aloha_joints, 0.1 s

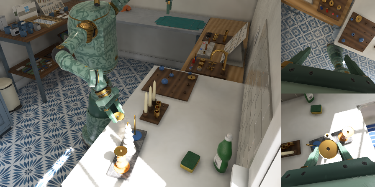R joints 76 92 -75 66 -100 71 -39, 403 -728 233, 49 -9 -87, -17 -99 1, 58. L joints 136 43 -117 79 162 -124 75, 482 307 434, 1 0 -100, 0 -100 0, 110. Torso joints 450. Base. Camera 690 -1490 945, -19 79 -59, 97 23 1
[2.372, 0.742, -2.035, 1.380, 2.828, -2.166, 1.313, 1.00, 1.327, 1.608, -1.306, 1.149, -1.739, 1.235, -0.674, 0.53, 0.450, 0.000, 0.000, 0.000]

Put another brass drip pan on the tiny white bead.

[2.370, 0.740, -2.035, 1.376, 2.828, -2.166, 1.311, 1.00, 1.336, 1.533, -1.285, 1.050, -1.768, 1.262, -0.708, 0.51, 0.450, 0.000, 0.000, 0.000]
